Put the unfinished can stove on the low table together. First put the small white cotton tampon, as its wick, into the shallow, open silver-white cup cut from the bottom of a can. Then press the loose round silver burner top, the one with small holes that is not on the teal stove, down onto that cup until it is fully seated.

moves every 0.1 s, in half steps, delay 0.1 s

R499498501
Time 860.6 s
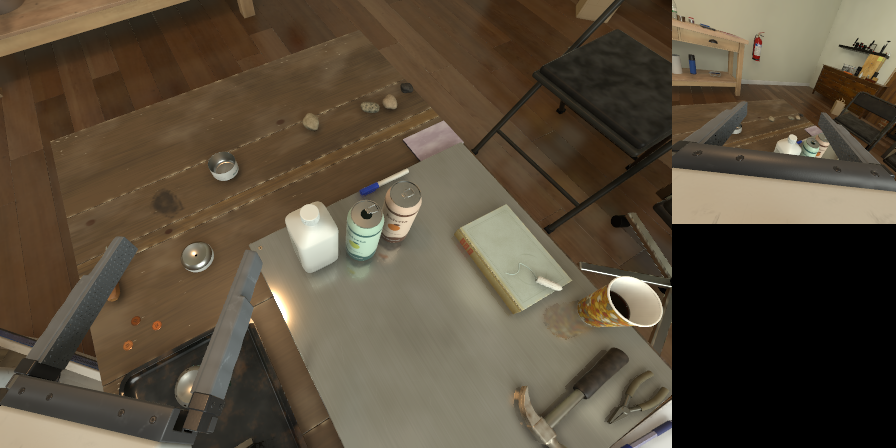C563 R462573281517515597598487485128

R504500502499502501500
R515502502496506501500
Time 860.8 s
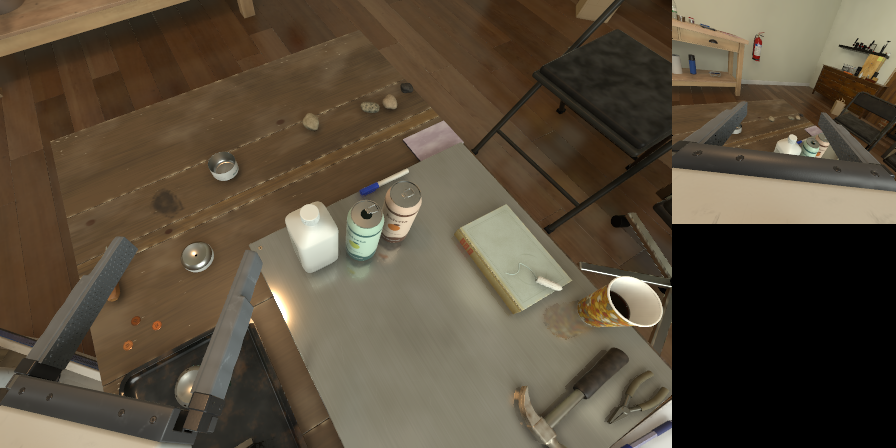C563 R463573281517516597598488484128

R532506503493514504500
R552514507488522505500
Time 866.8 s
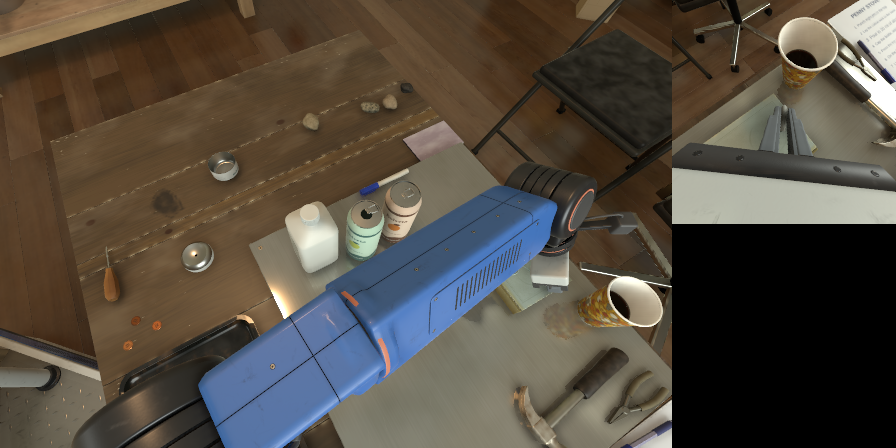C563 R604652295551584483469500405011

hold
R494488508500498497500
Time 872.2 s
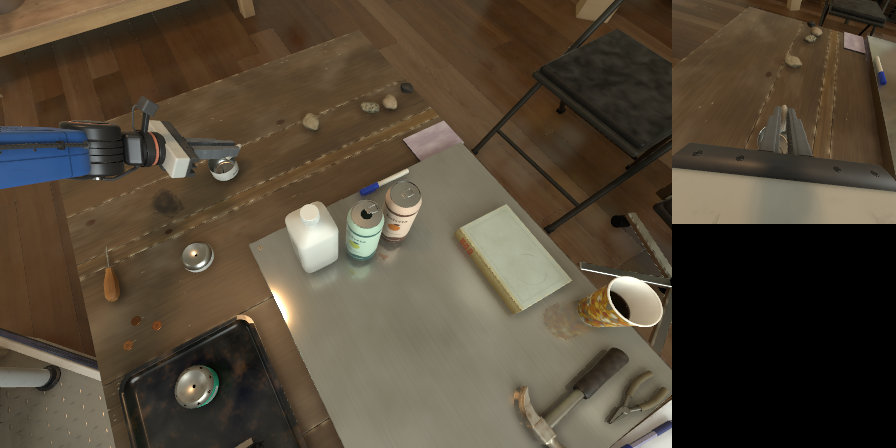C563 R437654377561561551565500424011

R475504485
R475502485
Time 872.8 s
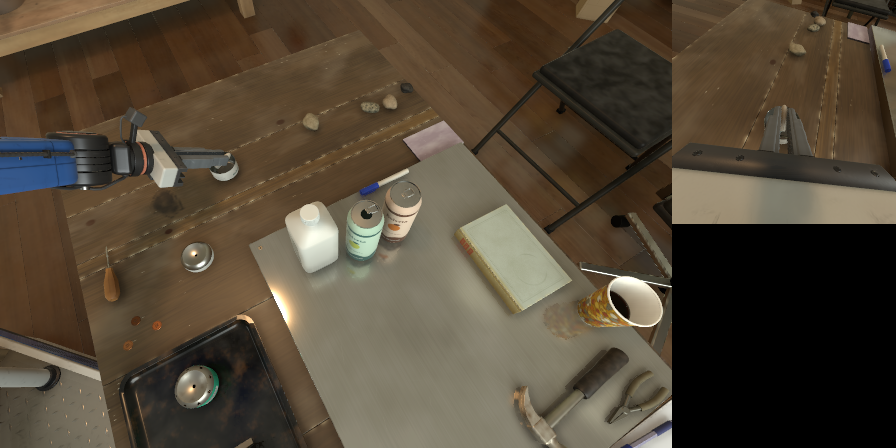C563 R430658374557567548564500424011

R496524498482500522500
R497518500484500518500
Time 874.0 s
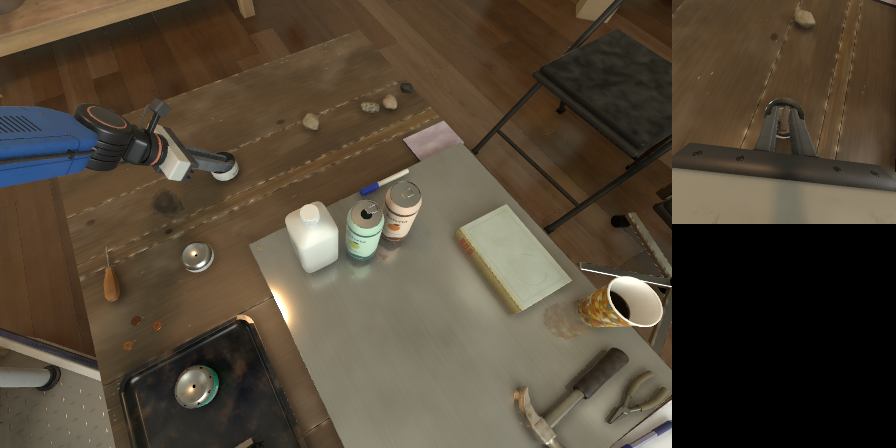C563 R430663374547579540564500423019

R497446494
R497430481499498501500
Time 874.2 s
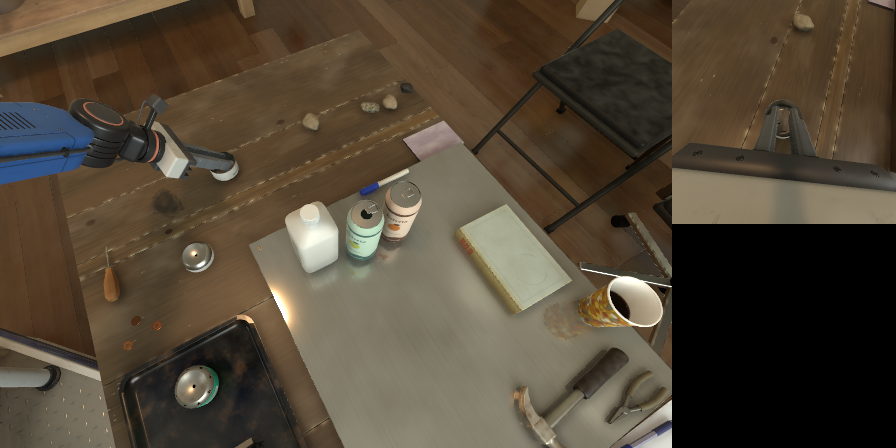C563 R430658373547579540564500424019

R491436446
R486456410499498501540
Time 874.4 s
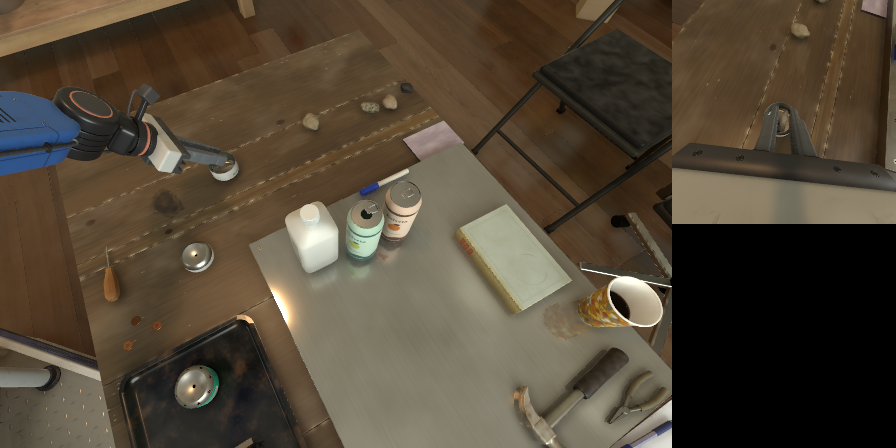C563 R429651368546579540565500424019

R482474392499496501540
R481488387499496501540
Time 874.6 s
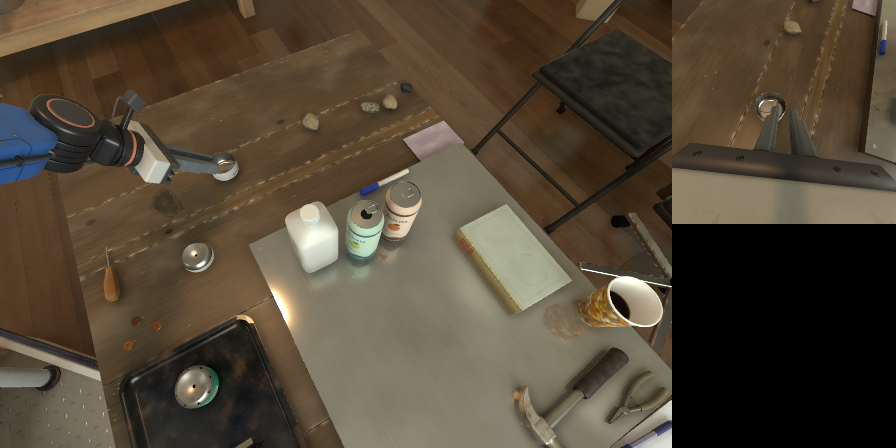C563 R427648357545579540566500425019

R483498386499498501540
R483504386499498501540
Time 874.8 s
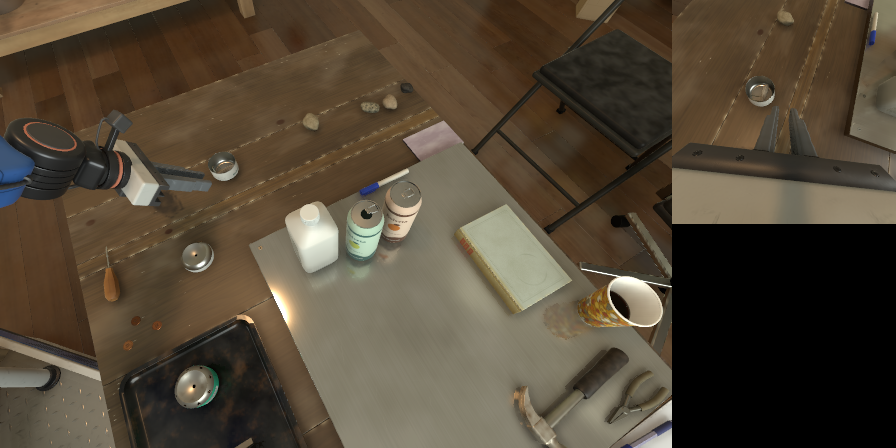C563 R425648345545580541567500426048

R483508386497496503540
R482508389497496503536
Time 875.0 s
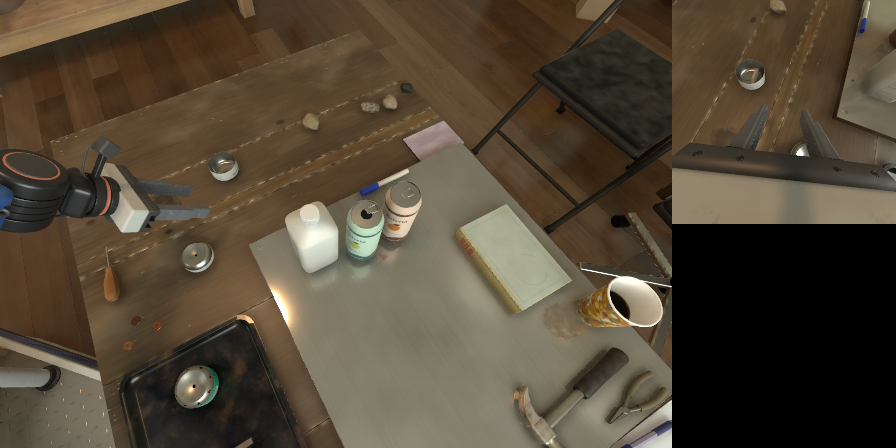C563 R424649333543580541568501427059

R485508400
R485508416497498500500
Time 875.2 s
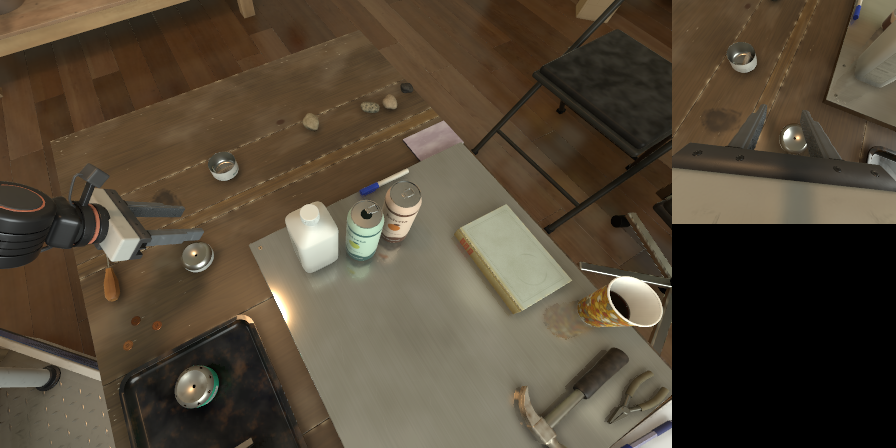C563 R422650322543580542569501428092

R489508440
R493502463
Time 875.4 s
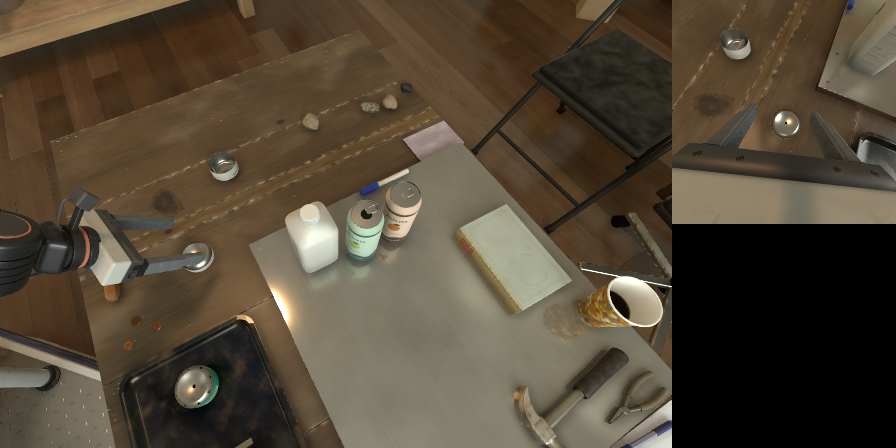C563 R421651315542581542570500428095

R498500483
hold
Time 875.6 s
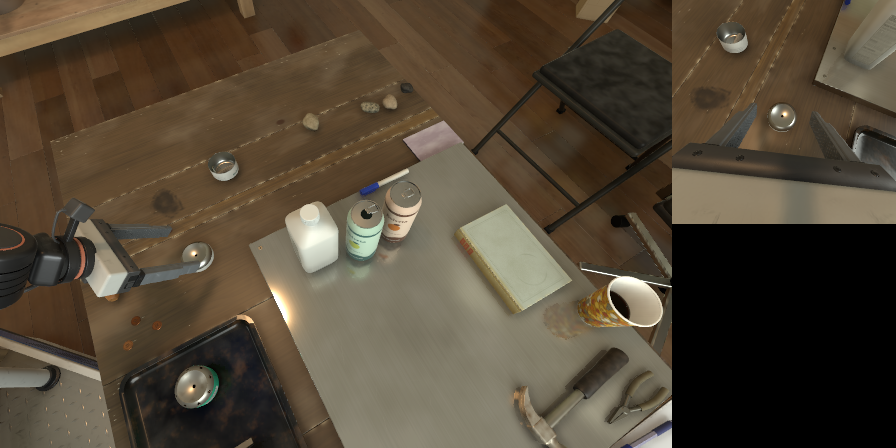C563 R421652313542581541570500428095

R499498499
hold
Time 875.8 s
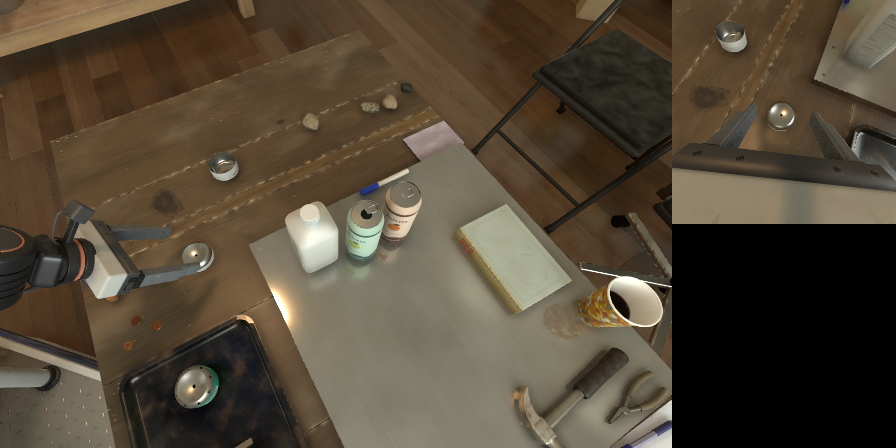C563 R421652313542581541570500428095

R500498500
R501506504
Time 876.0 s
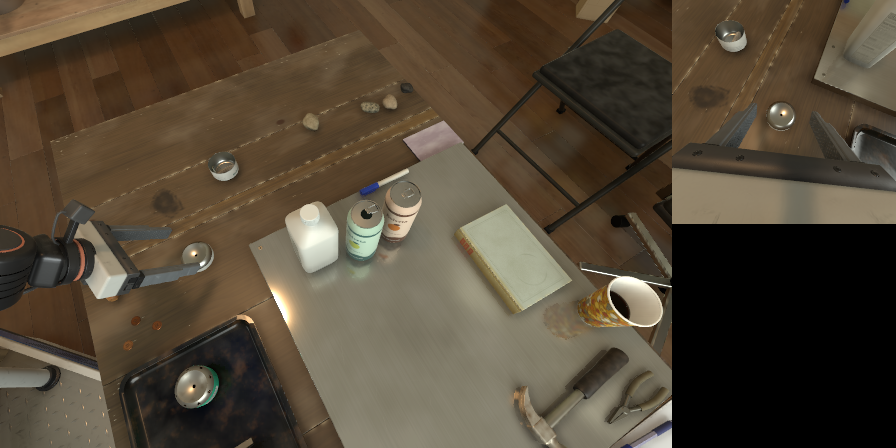C563 R421652313542581541570500428095

R504516507
R508528512
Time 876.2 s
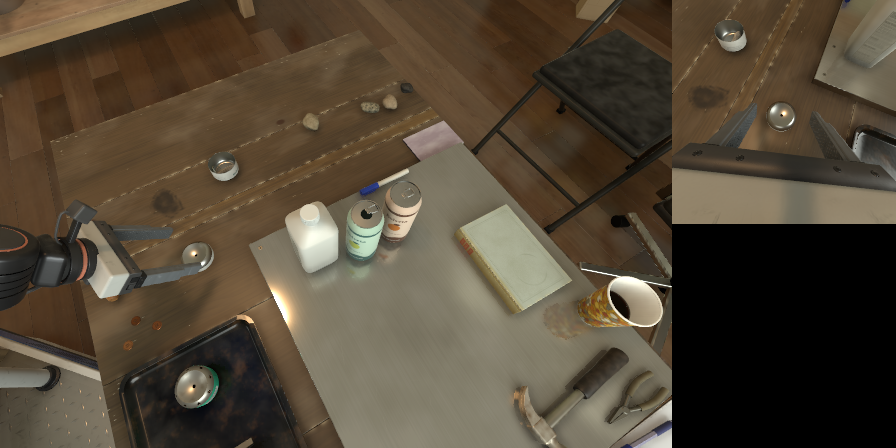C563 R421654313542581541570500428095

R509538513
R507538510
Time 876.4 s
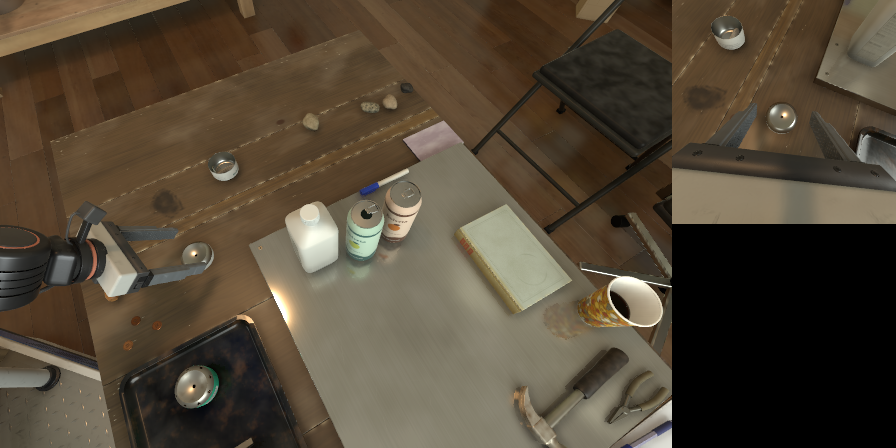C563 R422658315542581541570500428095

R503534506500500500484
R501528504
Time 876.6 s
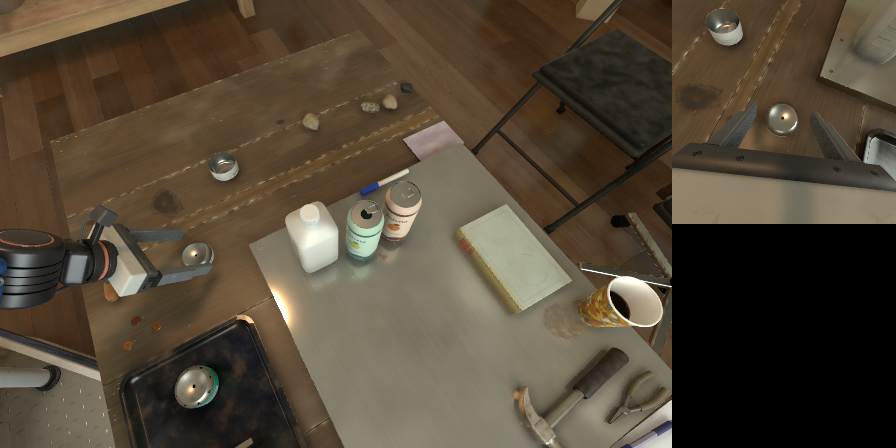C563 R423662316542581541569500428095

R501522501
R500508500
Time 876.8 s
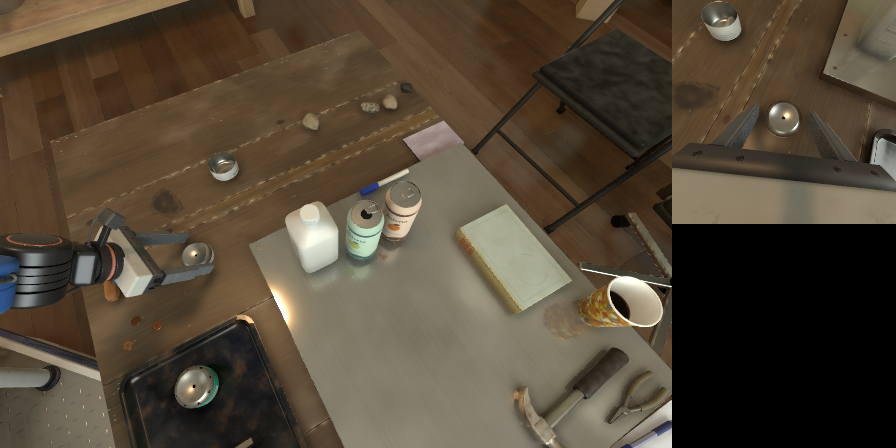C563 R423665316542581541570500428079

hold
hold
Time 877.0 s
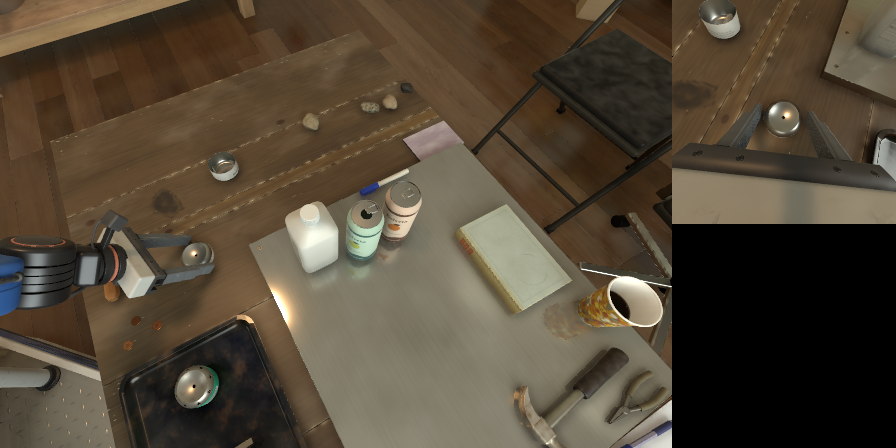C563 R423666316542581541569500428079

R497496500500500500482
hold
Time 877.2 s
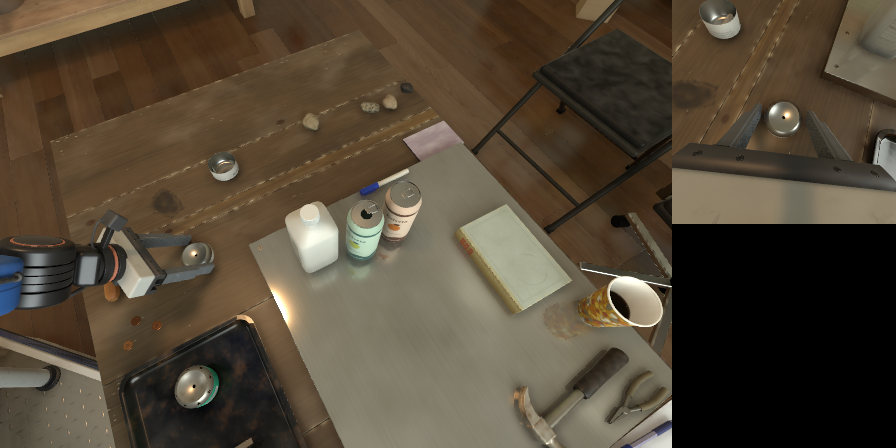C563 R423666316542581541569500428068

hold
hold
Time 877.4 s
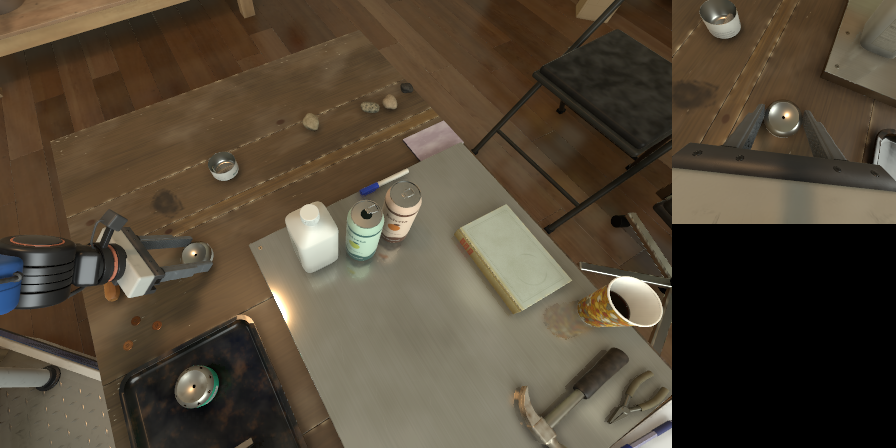C563 R423666316542581541569500428068

hold
hold
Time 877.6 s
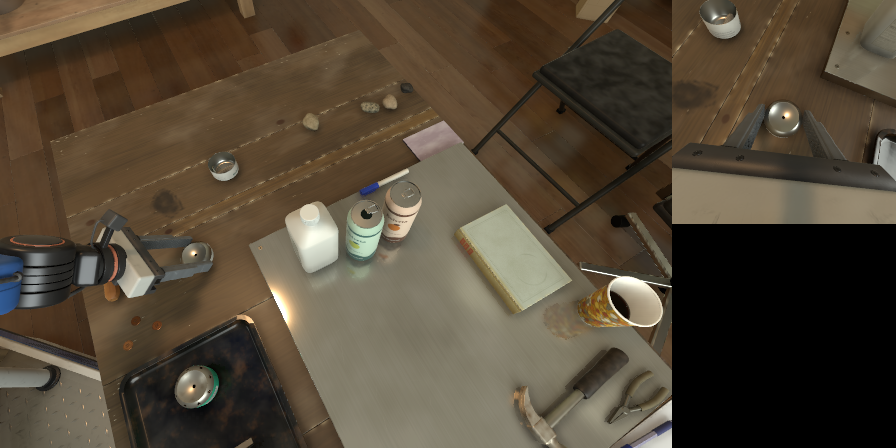C563 R423666316542581541569500428068

hold
hold
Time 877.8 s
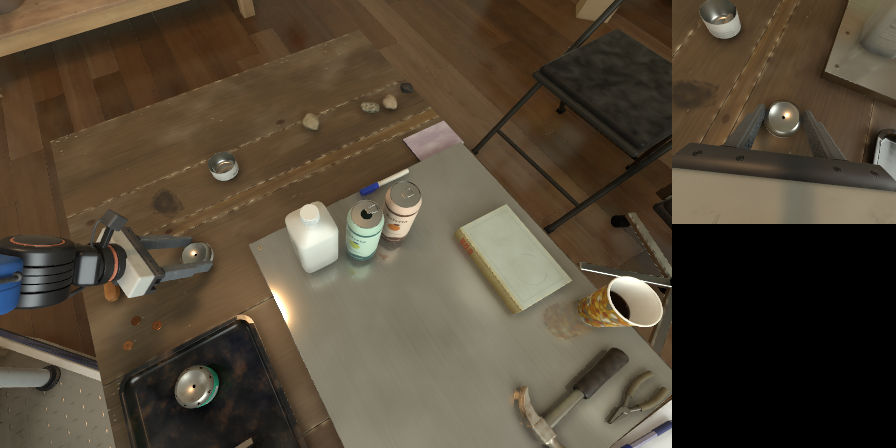C563 R423666316542581541569500428068

R501498499
hold
